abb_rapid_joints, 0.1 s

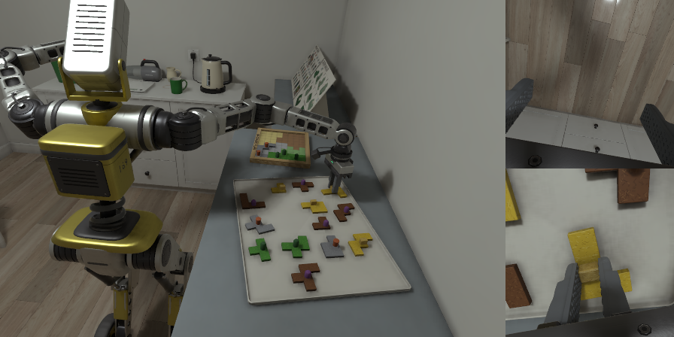R joints 89 37 97 73 89 83 141, 193 -695 26, 0 0 -100, 95 32 0, 19. L joints 116 48 -102 91 -73 97 -138, 469 254 195, 0 0 -100, 0 100 0, 110. Torso joints 368. Base. Camera -693 -462 644, 84 5 -54, 9 -99 4
T_ROB_R: MoveAbsJ [89.3,37.5,96.9,72.9,88.7,83.5,140.7], vmax, fine, tool0;
T_ROB_R: g_MoveTo 18.8;
T_ROB_L: MoveAbsJ [115.7,48.0,-101.8,90.6,-72.9,97.3,-138.0], vmax, fine, tool0;
T_ROB_L: g_MoveTo 110.0;
Set_torso [368.3];
Set_base [0.0,0.0,0.0];

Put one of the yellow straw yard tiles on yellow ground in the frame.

T_ROB_R: MoveAbsJ [91.0,37.3,94.6,73.3,87.7,85.1,140.6], vmax, fine, tool0;
T_ROB_R: g_MoveTo 0.3;
Set_base [-0.1,0.0,0.0];
